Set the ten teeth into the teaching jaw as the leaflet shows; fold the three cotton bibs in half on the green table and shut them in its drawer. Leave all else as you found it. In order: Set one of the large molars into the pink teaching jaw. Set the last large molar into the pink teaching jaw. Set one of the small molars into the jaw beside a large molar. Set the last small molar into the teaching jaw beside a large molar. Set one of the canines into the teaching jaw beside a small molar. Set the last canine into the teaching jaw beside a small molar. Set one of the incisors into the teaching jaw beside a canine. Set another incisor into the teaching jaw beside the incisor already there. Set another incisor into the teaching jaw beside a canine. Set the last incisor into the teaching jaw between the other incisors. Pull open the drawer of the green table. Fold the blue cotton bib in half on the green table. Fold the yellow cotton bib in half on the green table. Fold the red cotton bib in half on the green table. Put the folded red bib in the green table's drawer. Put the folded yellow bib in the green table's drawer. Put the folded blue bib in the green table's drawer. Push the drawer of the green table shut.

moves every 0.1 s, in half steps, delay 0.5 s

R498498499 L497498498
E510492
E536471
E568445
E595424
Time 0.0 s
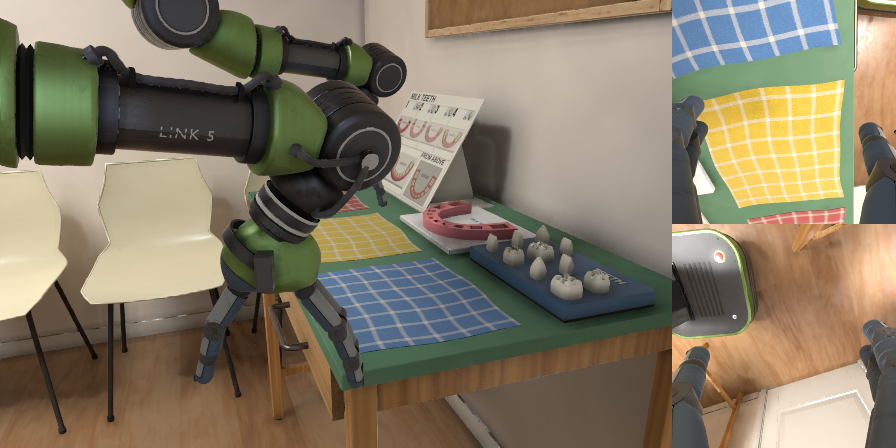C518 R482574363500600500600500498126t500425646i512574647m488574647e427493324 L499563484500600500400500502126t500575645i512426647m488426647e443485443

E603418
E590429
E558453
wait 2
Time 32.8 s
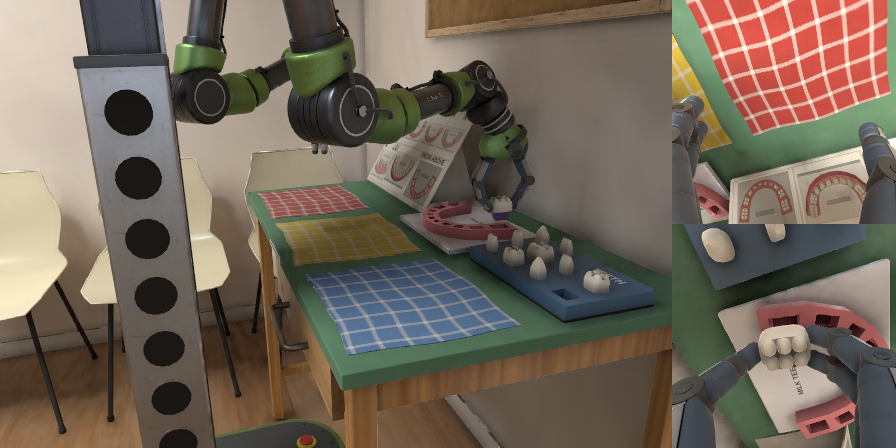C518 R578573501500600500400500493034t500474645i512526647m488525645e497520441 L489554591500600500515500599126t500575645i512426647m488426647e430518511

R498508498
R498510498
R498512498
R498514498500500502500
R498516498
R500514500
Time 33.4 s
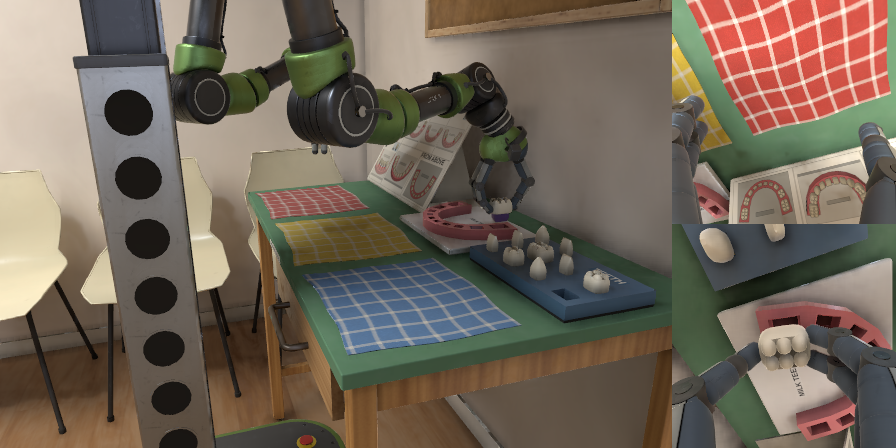C518 R577574501501600500400501494034t500474645i512526647m488525645e497520441 L489554591500600500515500599126t500575645i512426647m488426647e430518511

R500514500502500500500
R500512500
R498510498
R498508498
hold
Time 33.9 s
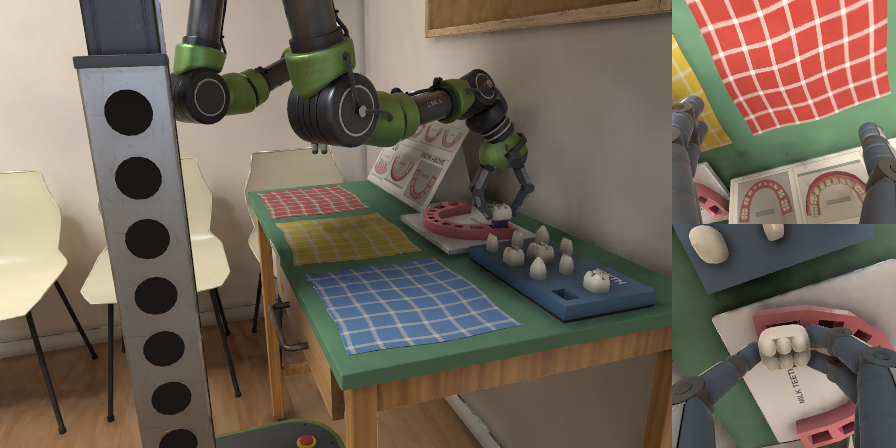C518 R577577501500600499400500494034t500474645i512526647m488525645e497520441 L489554591500600500515500599126t500575645i512426647m488426647e430518511

R500504500
hold
hold
hold
R500500500
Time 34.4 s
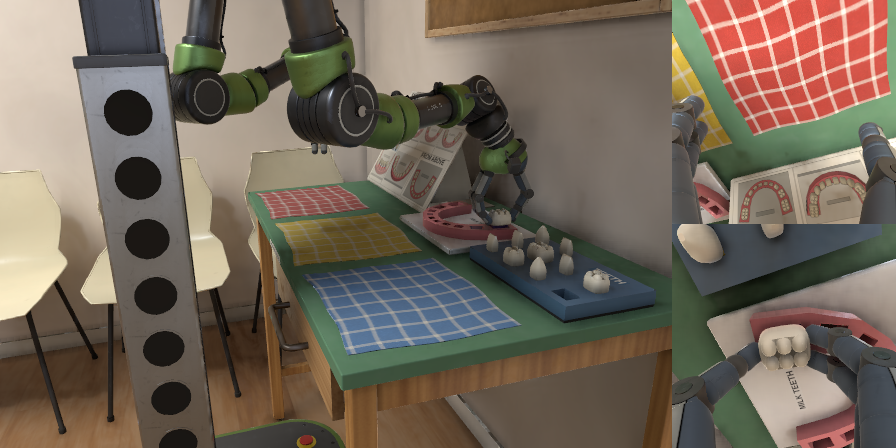C518 R577580501500600500400500494034t500474645i512526647m488525645e497520441 L489554590500600500515500599126t500575645i512426647m488426647e430518511

R500502500
R500504500
R500506500
R500506500
R500504500t500515496i500478492
R500506498
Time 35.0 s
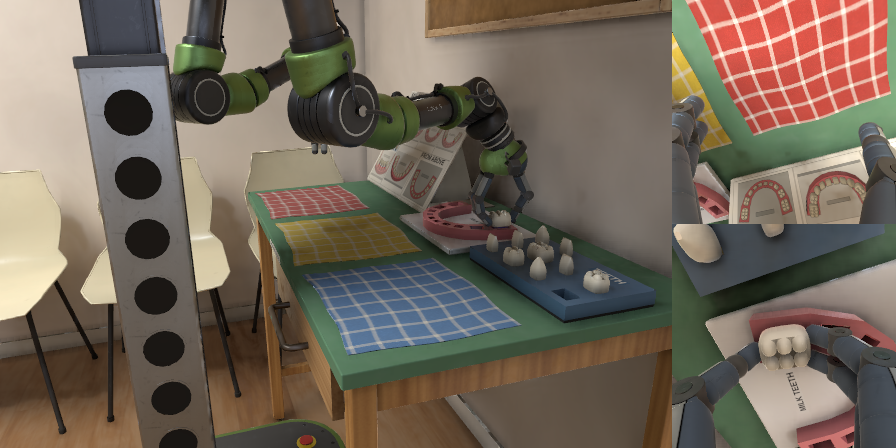C518 R577580501499600500400499494034t500474645i512526647m488525645e497520441 L489554591500600500515500599126t500575645i512426647m488426647e430518511

R500508498
hold
hold
R500508498
R500510498
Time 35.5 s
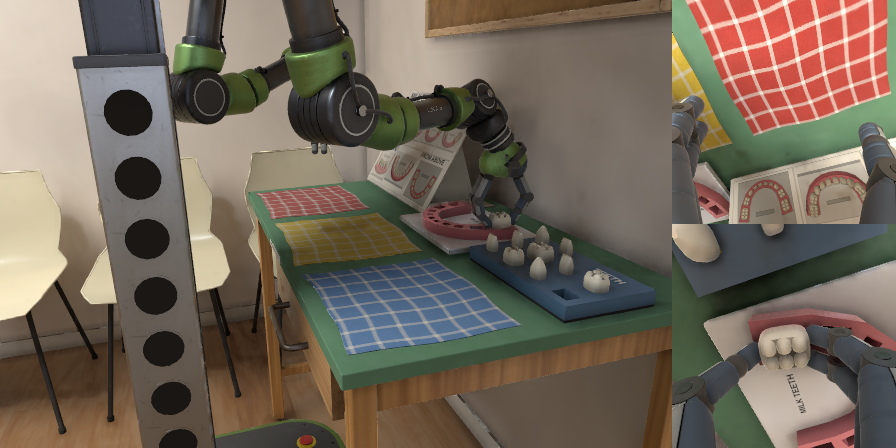C518 R577581501499600500400499494034t500474645i512526647m488525645e497520441 L489554591500600500515500599126t500575645i512426647m488426647e430518511

hold
R498512498
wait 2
R500510498t500516495i500479494
R500506498
R500504498
R500502498
R498498498
R498496498
R498492498
R500490500
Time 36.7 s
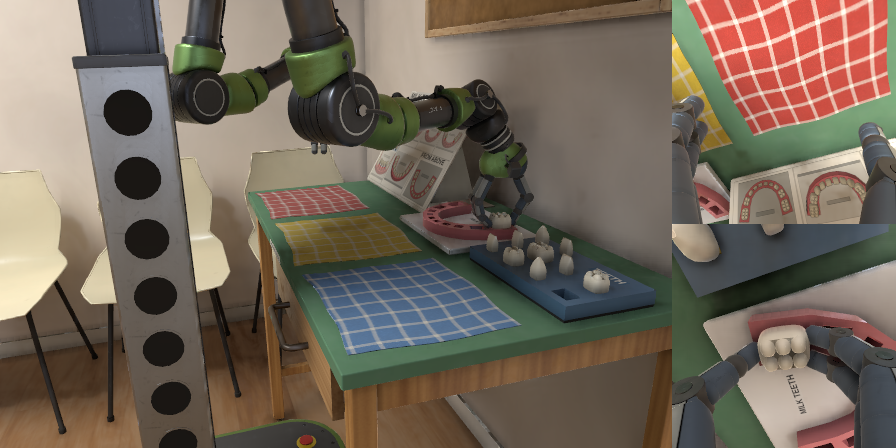C518 R577581501499600500400499494034t500474645i512525646m488524645e497519442 L489554590500600500515500599126t500575645i512426647m488426647e430518511

hold
hold
hold
hold
Rt500508498i500488497m500496499
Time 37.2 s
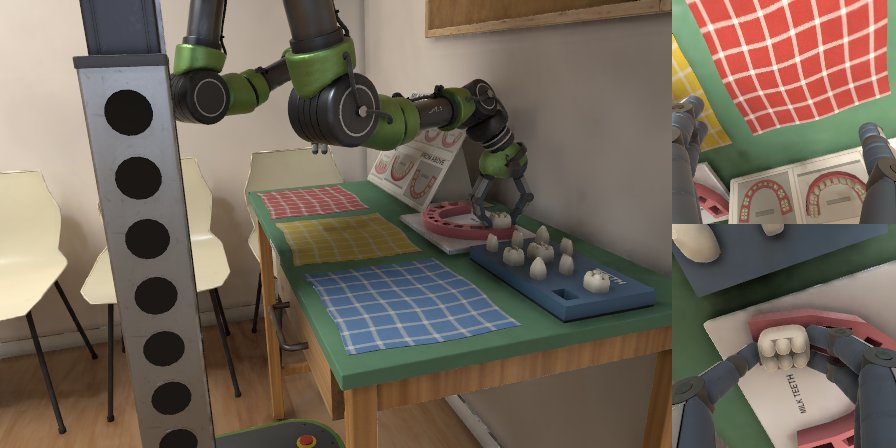C518 R577581501499600500400499494034t500474645i512525646m488524645e497520441 L490554591500600500515500599126t500575645i512426647m488426647e430518511

Rt500499500i500499500m500499500
Rt500498500i500501500m500501500
Rt500497500i500503500m500503500
R498500498t500497500i500503500m500504500
R498500498
Rm500501500
Rt500499500i500502500m500501500
Rt500499500m500502501
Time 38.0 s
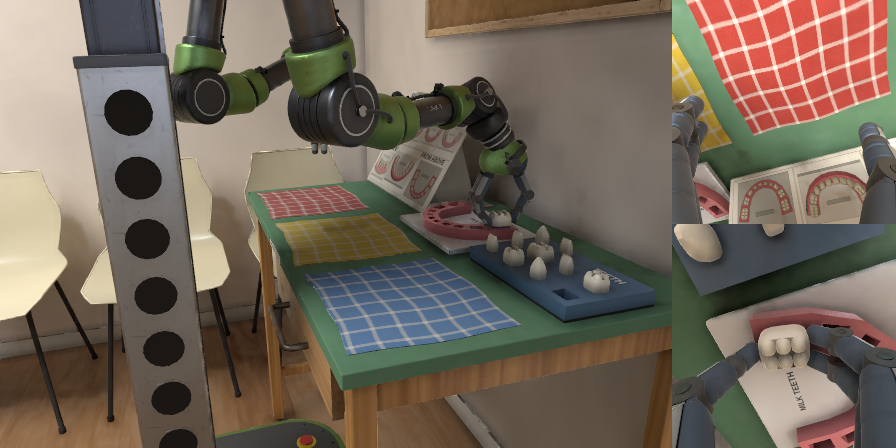C518 R577580501499600500400500494037t500472645i512527647m488525645e497520441 L489554591500600500515500599126t500575645i512426647m488426647e430518511

Rt500498500
Rm500502501
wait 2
Rt500503500i500496500m500496500
Rt500504500i500495500m500495500
Ri500495500
Rt500504500i500495500m500495500
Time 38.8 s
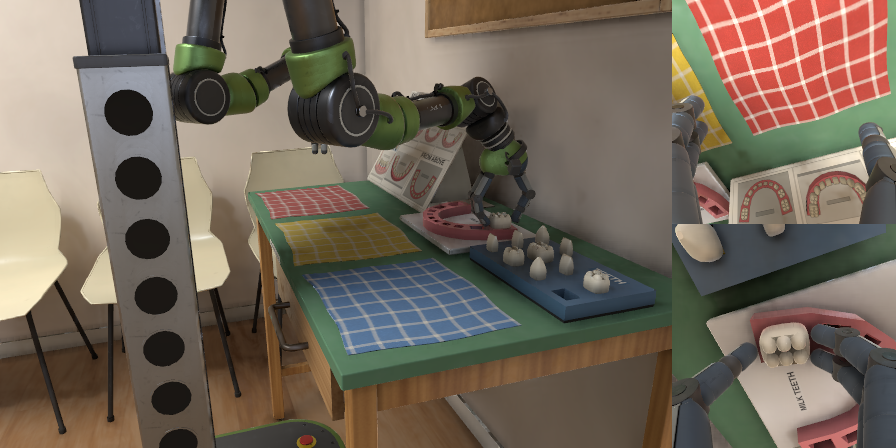C518 R578580501500600500400500494046t500468645i512531647m488531646e497520441 L489554591500600500515500599126t500575645i512426647m488426647e430518511

Rt500504500i500499500m500495500
Rt500504501m500495500
Rt500503499i500496499m500497499
Rt500511496i500488497m500491497
Rt500515495i500485496m500488496
hold
Rt500515496i500485496m500487497
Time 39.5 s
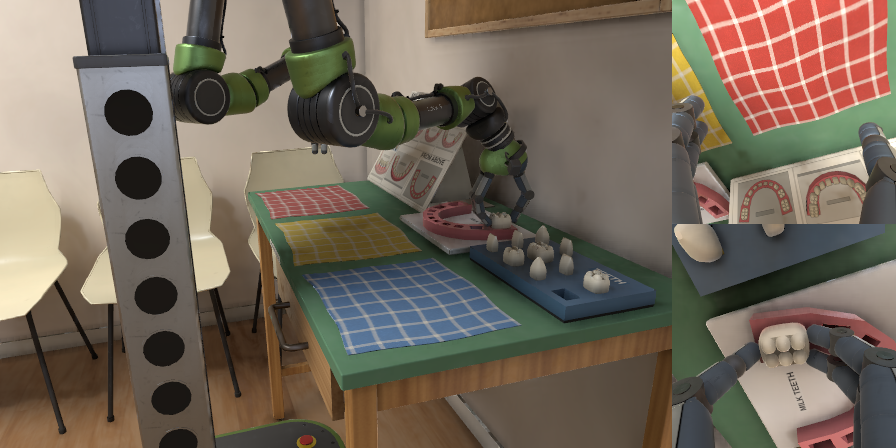C518 R577580501500600500400500494036t500473645i512527647m488525647e497520441 L489554591500600500515500599126t500575645i512426647m488426647e430518511

Rt500515495m500487496
hold
Rt500516495i500484496m500487496
Rm500486496
Rt500517495i500484495
Rt500517494i500483495
R498500500t500518494m500485496
R498502500
R498504498i500482494m500484495
R498506498
Rt500521493i500481494m500483495
hold
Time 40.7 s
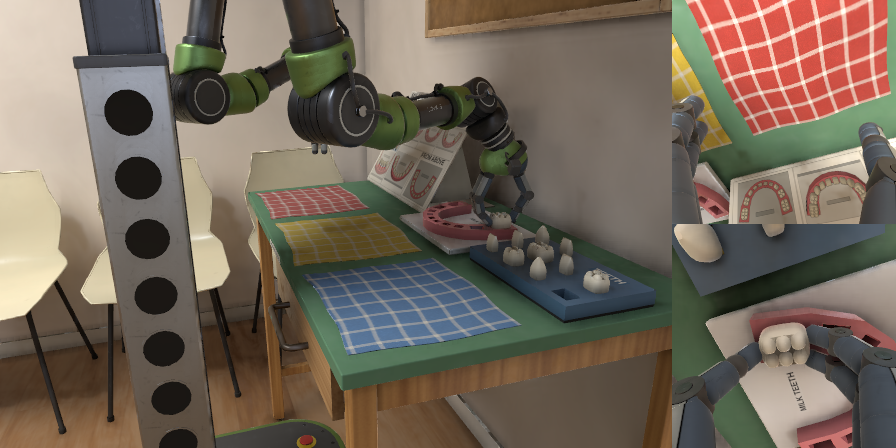C518 R577580501500600500400500494033t500475645i512526647m488524646e497520441 L489554591500600500515500599126t500575645i512426647m488426647e430518511

hold
R498506498
R498508498
R498510498
R498512498
hold
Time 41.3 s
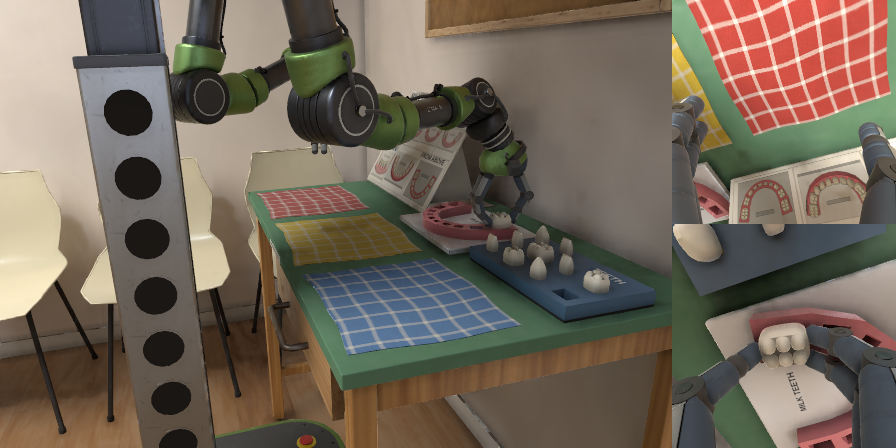C518 R577580501500600500400500494033t500475644i512526646m488523646e497520441 L489554591500600500515500599126t500575645i512426647m488426647e430518511

hold
R498508498
R498504498
R498502498
R498498498
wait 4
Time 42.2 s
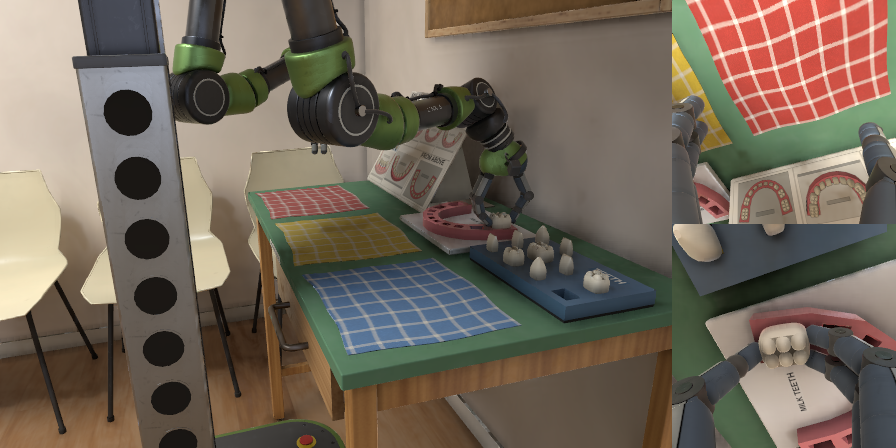C518 R577580501500600500400500494033t500475644i512526646m488523646e497520441 L489554591500600500515500599126t500575645i512426647m488426647e430518511

hold
R498496500
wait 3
R500494498
R500490498
R500486498
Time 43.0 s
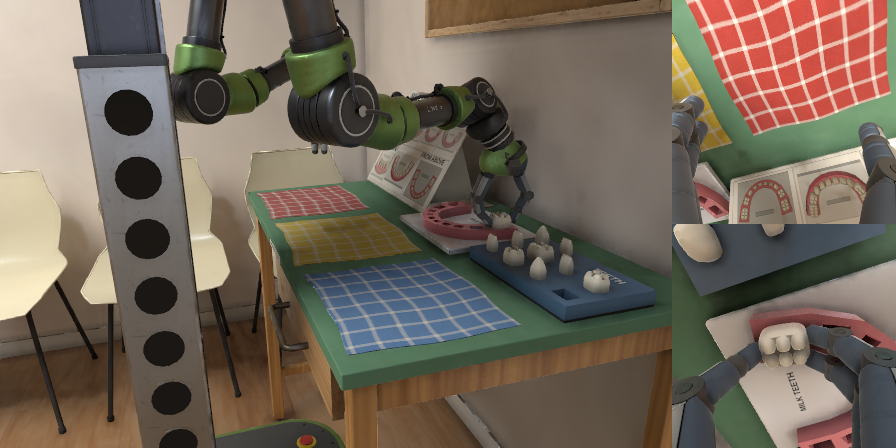C518 R577580501500600500400500494033t500475644i512525646m488523646e497520441 L489554591500600500515500599126t500575645i512426647m488426647e430518511

R498482500
R498476498
R498472498
R498472498
R498476500
R498480500
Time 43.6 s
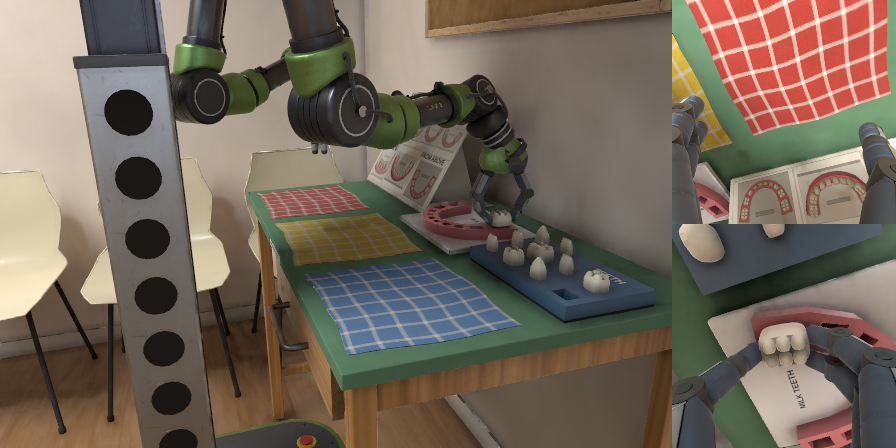C518 R577579501500600500400500494033t500475644i512526646m488523646e497520441 L489554591500600500515500599126t500575645i512426647m488426647e430518511

R500486500
hold
R498496498
hold
hold
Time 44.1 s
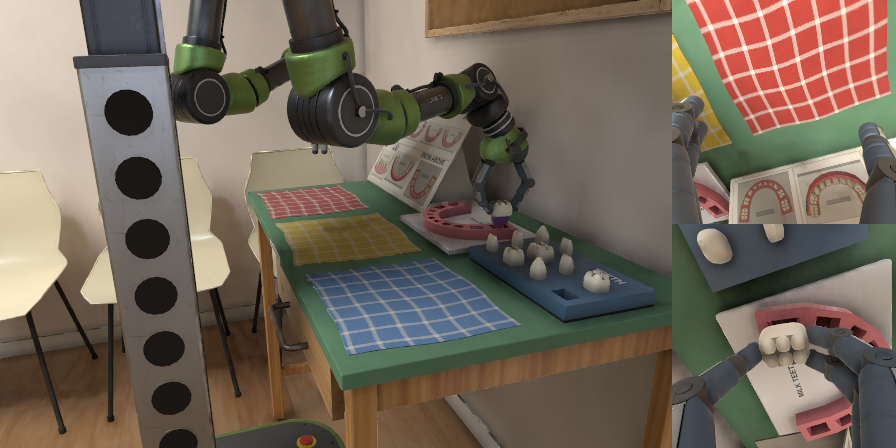C518 R577573501500600500400500494033t500475644i512525646m488523646e497520441 L489554591500600500515500599126t500575645i512426647m488426647e430518511

hold
R498500500
R500502500
R500506500
R498510498
R498512498
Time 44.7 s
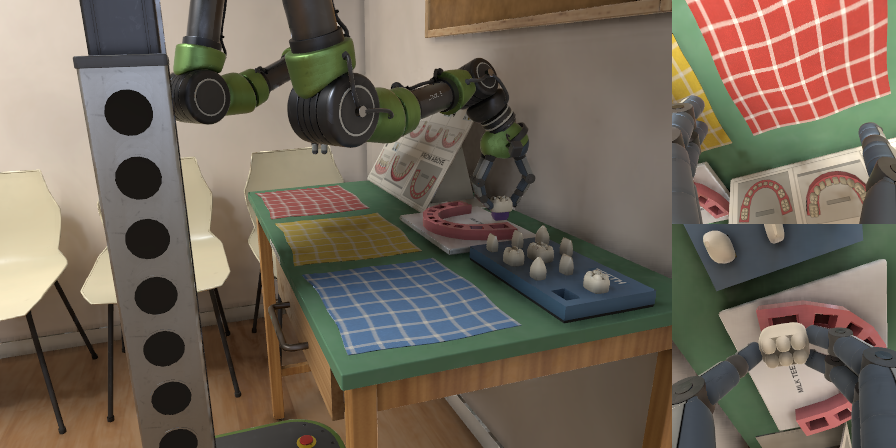C518 R577572501500600500400500494033t500475644i512525646m488523646e497520441 L489554591500600500515500599126t500575645i512426647m488426647e430518511

R498514498
R498516500
R498516500
R498518500
R498516498
R498514500
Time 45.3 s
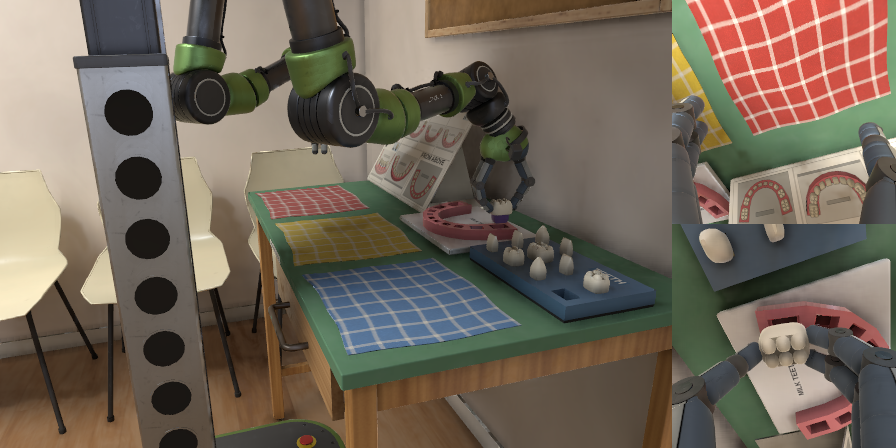C518 R578573501500600500400500494033t500475644i512525646m488523646e497520441 L489554591500600500515500599126t500575645i512426647m488426647e430518511

R498512500
R498510500
hold
R500502498
hold
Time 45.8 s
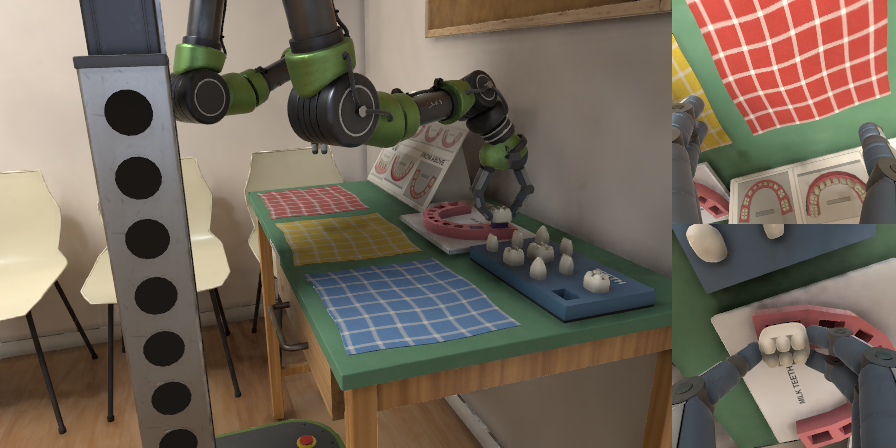C518 R577577501500600500400500494033t500475644i512525646m488523646e497520441 L489554591500600500515500599126t500575645i512426647m488426647e430518511

hold
hold
R498500500
R498504500
R498506500
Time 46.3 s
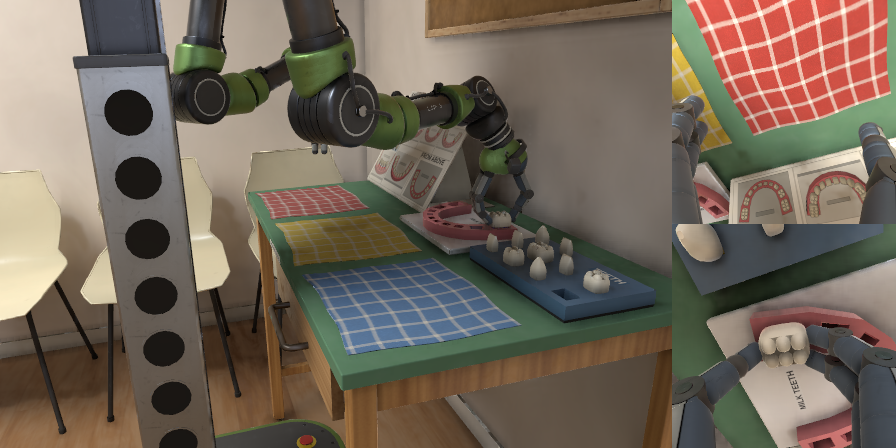C518 R577580501500600500400500494033t500475644i512526646m488523646e497520441 L489554591500600500515500599126t500575645i512426647m488426647e430518511

R498506500
R498506500
R498508500
hold
hold
R498510498
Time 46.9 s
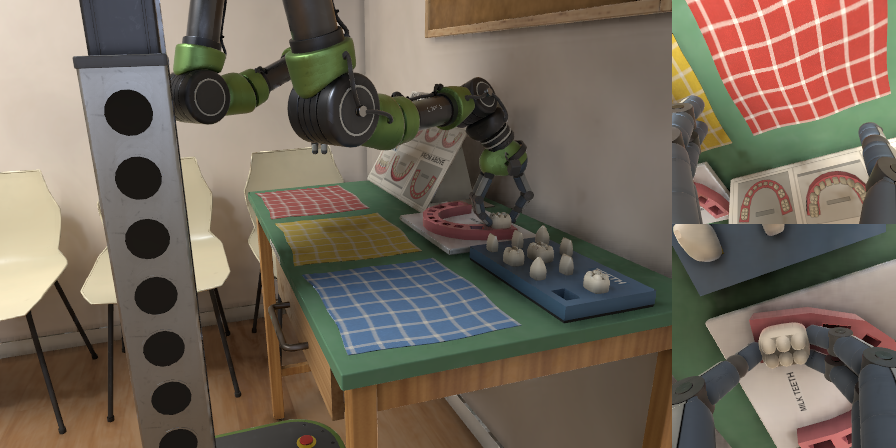C518 R577580501500600500400500494033t500475644i512526646m488523646e497520441 L489554591500600500515500599126t500575645i512426647m488426647e430518511

hold
R498512498t500520493m500483494
R498514500
R498516500
hold
R498516498
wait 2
R498512498
R498506498
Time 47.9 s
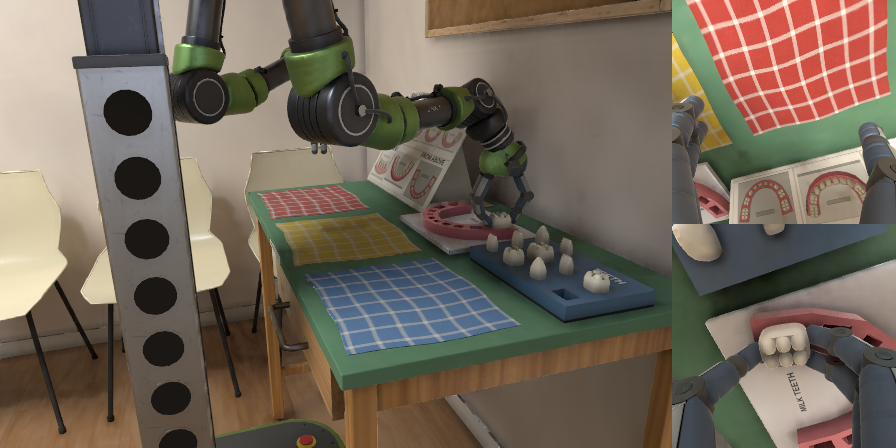C518 R578580501500600500400500494032t500475644i512526646m488523646e497519441 L489554590500600500515500599126t500575645i512426647m488426647e430518511

R498502500
R498498500
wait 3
R498498500
hold
hold
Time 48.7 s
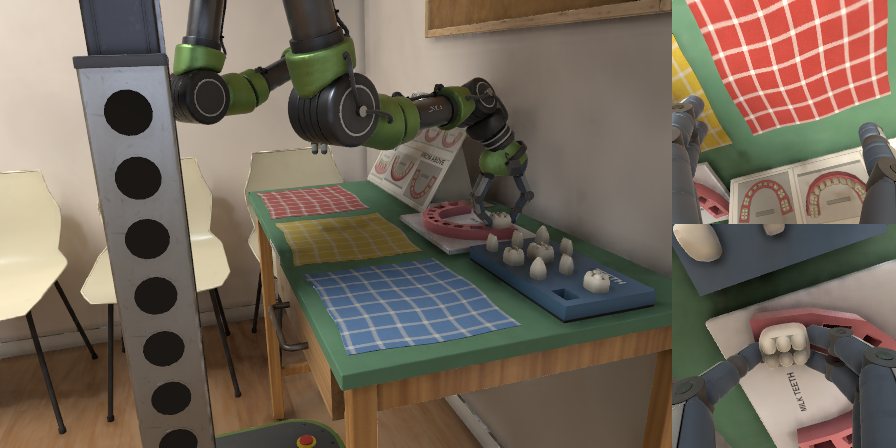C518 R578580501500600500400500494032t500475644i512526646m488523646e497520441 L489554591500600500515500599126t500575645i512426647m488426647e430518511

R498496500
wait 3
R498502498
R498504498
R498508498
R498508500
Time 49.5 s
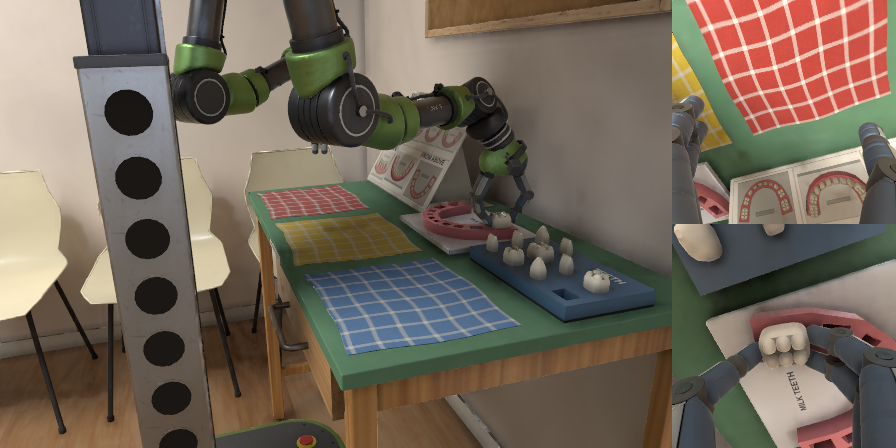C518 R577580501500600500400500494032t500475644i512526646m488523646e497520441 L489554591500600500515500599126t500575645i512426647m488426647e430518511

hold
hold
hold
R498502498
R498500498
R498498498
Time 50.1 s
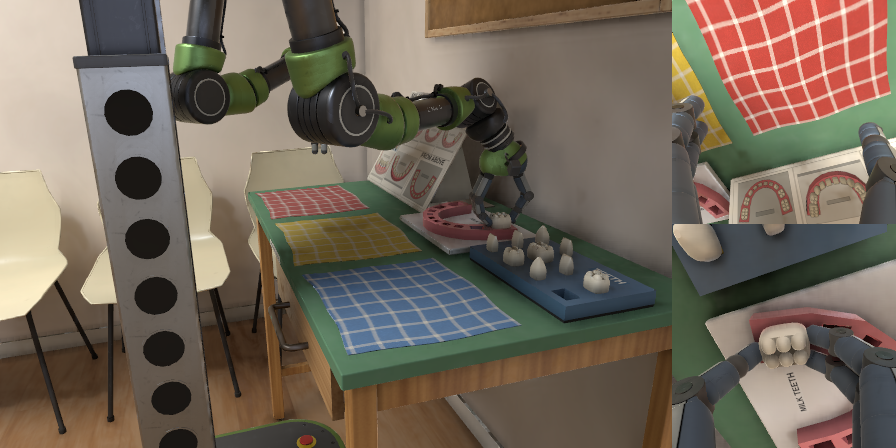C518 R577580501500600500400500494032t500475644i512526646m488523646e497520441 L489554591500600500515500599126t500575645i512426647m488426647e430518511

hold
hold
R498500500t500516495i500486496m500487496
Rt500505499i500495499m500496499
Rt500499500i500501500m500501500
Rt500498500i500502500m500502500
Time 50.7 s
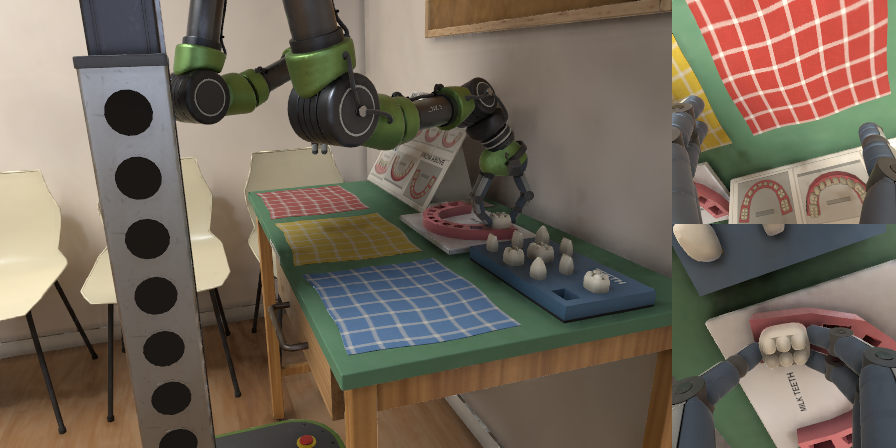C518 R577580501500600500400500494032t500475644i512526646m488523646e497520441 L490554591500600500515500599126t500575645i512426647m488426647e430518511

Rt500497500i500503500m500503500
Rt500496500i500504500m500504500
Rt500491500i500508500m500510500
Rt500493500i500506500m500508500
Rt500495501
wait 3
R498488498t500497500i500503500m500503500
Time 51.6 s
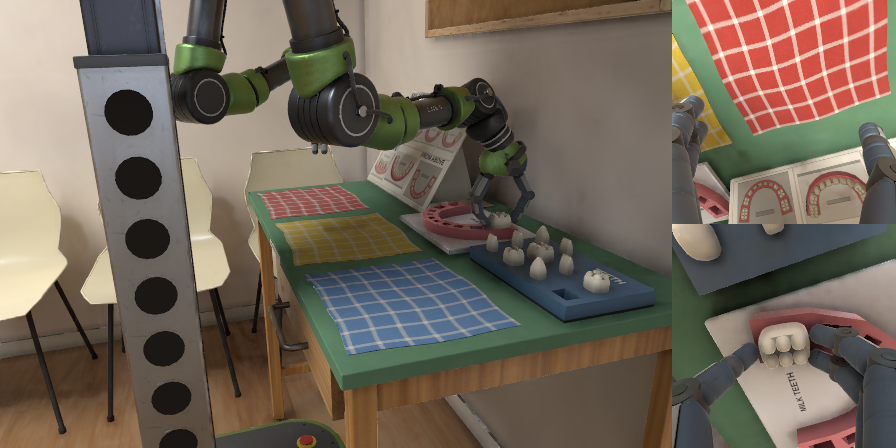C518 R577580501500600500400500494044t500469645i512531646m488529646e497520441 L489554591500600500515500599126t500575645i512426647m488426647e430518511

R498476498
R498462498
R499452496t500499500
R503450480500510500500
R506454460500518500500
R508468445500526500500
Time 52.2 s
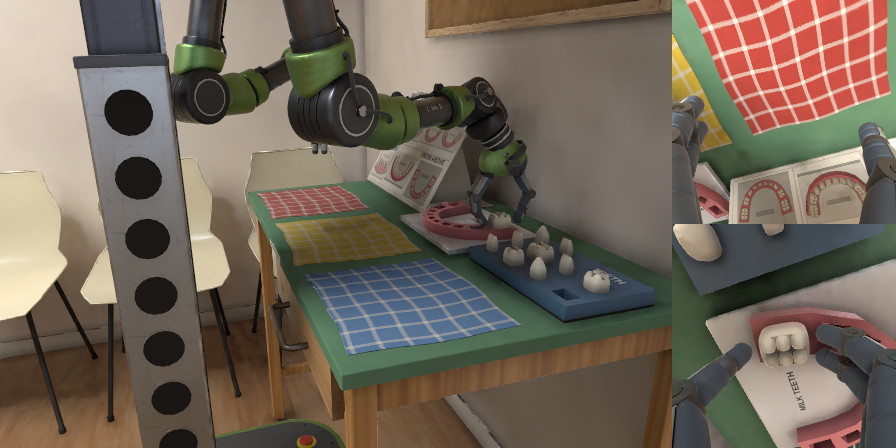C518 R577579501500600500400500494056t500463646i512536646m488535646e497520441 L489554591500600500515500599126t500575645i512426647m488426647e430518511

R507484438500530500500
R508494436500532500500
R510498437498532500500
R509498443498528500500
R508500451498524500500
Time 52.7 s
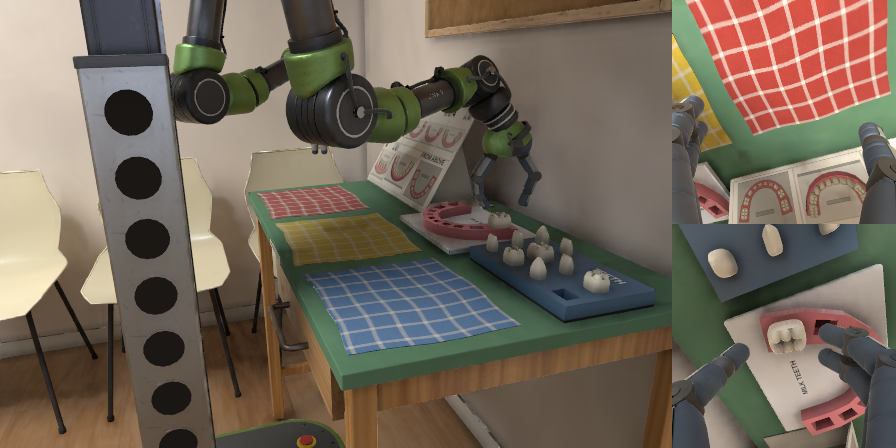C518 R578570497500600501400500500059t500461645i512537646m488537646e496520440 L489554591500600500515500599126t500575645i512426647m488426647e430518511

R504500462500518500500
R502498472500514500500
R500498484
hold
hold
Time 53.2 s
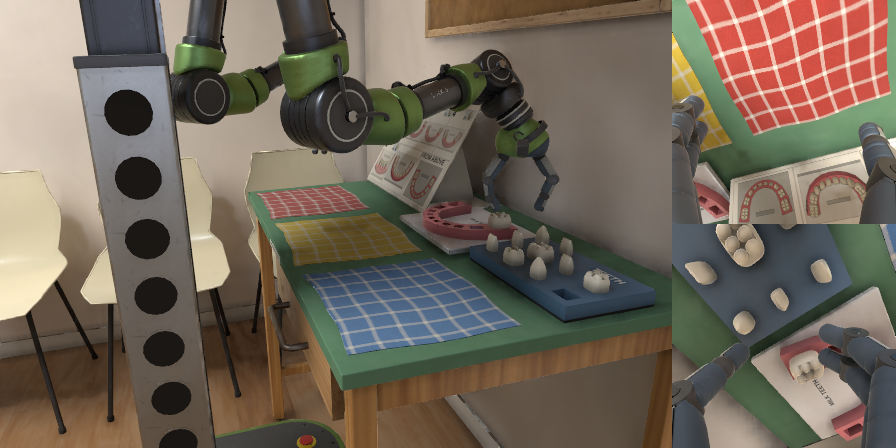C518 R580569485500600500402500521059t500461645i512537646m488537646e494521437 L489554591500600500515500599126t500575645i512426647m488426647e430518511

hold
R499500496500506500500t500504500i500496500m500496500
R499500494500510500500t500506499
R500500490500516500500t500503500i500497500m500497500
R502500486500522500500t500507499i500495500m500495500
R503500480500528500500t500513497i500489498m500490498
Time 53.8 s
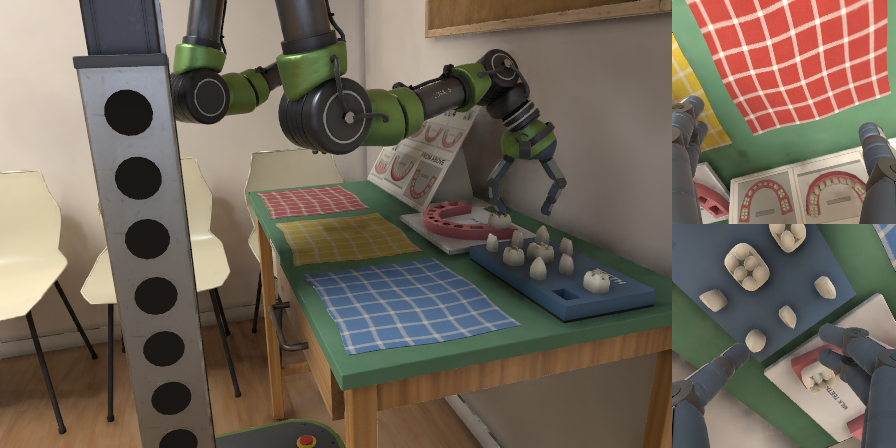C518 R581569480500600500405500531059t500461645i512537646m488537646e494521435 L489554591500600500515500599126t500575645i512426647m488426647e430518511

R503500478500534500500t500499500i500499500m500500501
R502502476500536500500m500503501
R502502476500538500500t500492502
R502502476498538500500
R502500476498538500500
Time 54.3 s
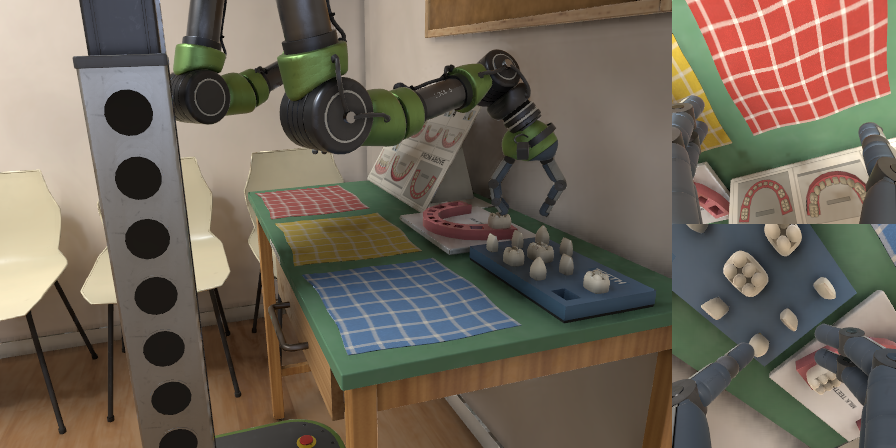C518 R581569478500600500408500539050t500466645i512534646m488533646e494521436 L489554591500600500515500599126t500575645i512426647m488426647e430518511

R502502476498536500500i500501500
R502502476500536500500
R504502476500536500500
R504500476500538500500
R502502474500538500500
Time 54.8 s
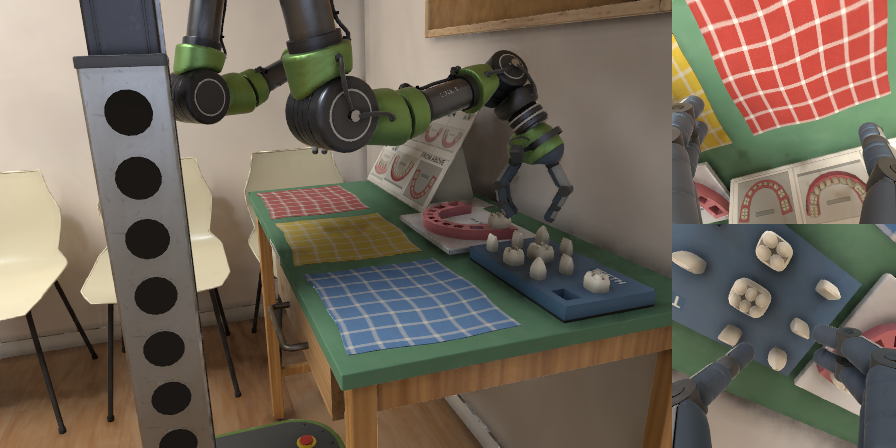C518 R582569473500600501422500562050t500466645i512532646m488533647e496520437 L489554591500600500515500599126t500575645i512426647m488426647e430518511

R502502474500538500500
R502504474500538500500
R504506476498536500500
R501516480498530500500
R500526484500524500500
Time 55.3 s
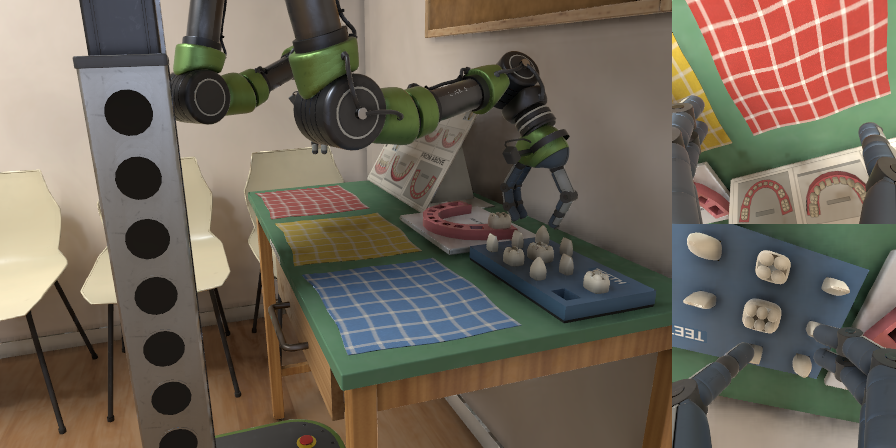C518 R583570468500600500442500582051t500465646i512533646m488533647e499520437 L489554591500600500515500599126t500575645i512426647m488426647e430518511

R500534490
R499532496
R498522498500502500500
hold
hold
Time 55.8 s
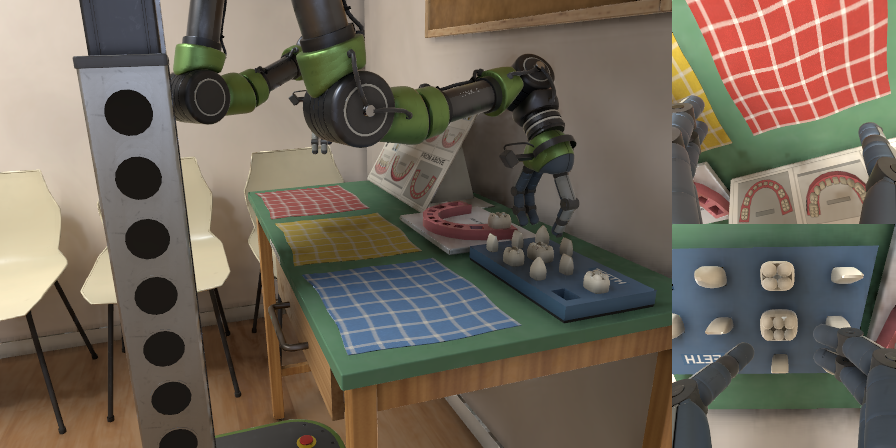C518 R584572463500600500467500595051t500465646i512533646m488533647e502519438 L489554591500600500515500599126t500575645i512426647m488426647e430518511

hold
R498500500
R498502500
R498506500
R498510500
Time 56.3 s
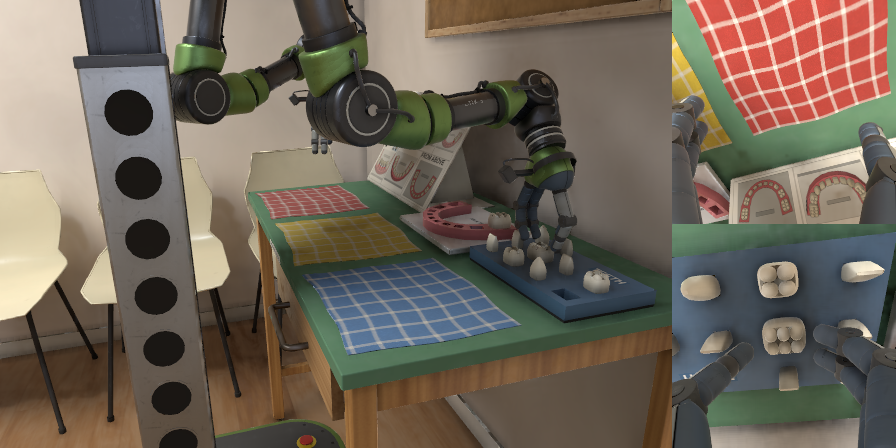C518 R584578462500600500474500596051t500465646i512533646m488533647e503519438 L489554591500600500515500599126t500575645i512426647m488426647e430518511

R500514500
R500516500
R498514500500498500500
R498512500
R498510500
R498508500
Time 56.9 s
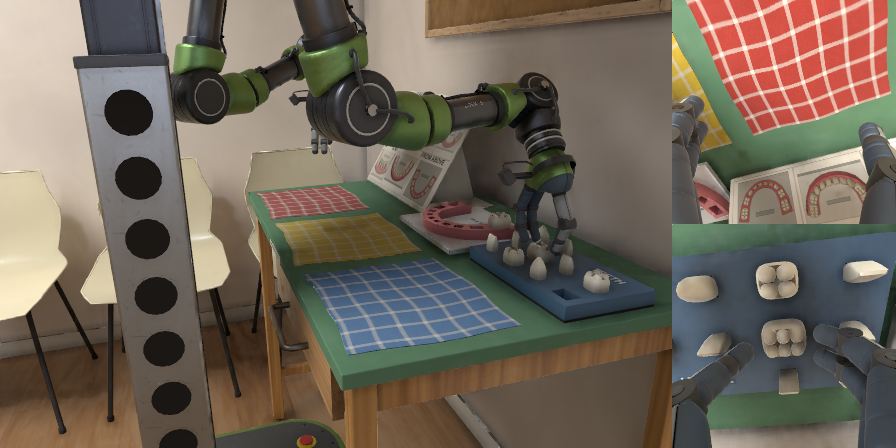C518 R584579462500600500474500596051t500465646i512533646m488533647e503519438 L489554591500600500515500599126t500575645i512426647m488426647e430518511

hold
hold
hold
Rt500504500i500496500m500495500
Rt500505500i500495500
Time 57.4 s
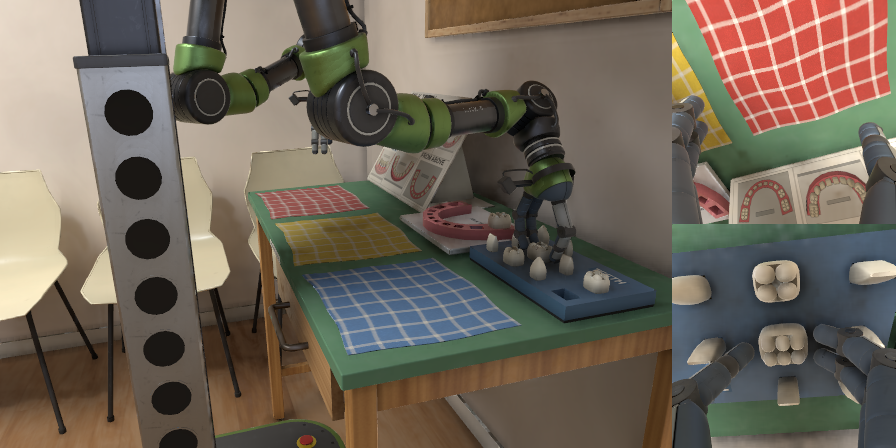C518 R584582462500600500473500596051t500465646i512533646m488533647e503519438 L489554591500600500515500599126t500575645i512426647m488426647e430518511

Rt500505500m500495500
Rt500505500i500495500m500494500
Rt500505500i500495500m500494500
Rt500505500i500495500m500494500
Rt500500499i500501500m500494500
Rt500505498i500497499m500496498
Rt500514495i500490497m500490496
